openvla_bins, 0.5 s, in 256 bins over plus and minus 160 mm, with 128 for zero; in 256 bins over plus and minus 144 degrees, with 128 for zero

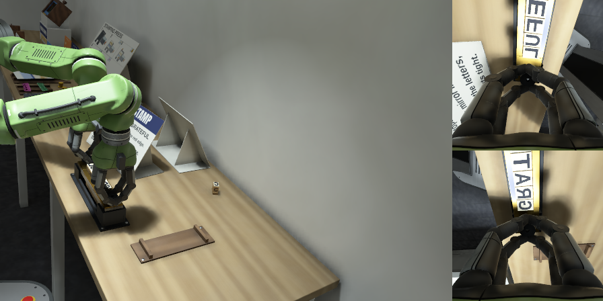R -270 109 900, -18 89 43, 84 -9 54, 0, tips 20 -2 146, 18 4 146, -18 4 145, -18 -4 145. L -380 20 1042, -18 89 43, -77 14 -62, 0, tips 20 1 144, 18 -5 146, -18 -1 145, -18 5 146. Base. Camera 600, 18 -89 -43

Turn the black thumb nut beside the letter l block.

128 128 128 128 128 128 0 128 128 128 128 128 128 128 128 128 128 128 128 128 128 128 128 131 129 0 128 128 128 128 128 128 128 128 128 128 128 128 128 128 128
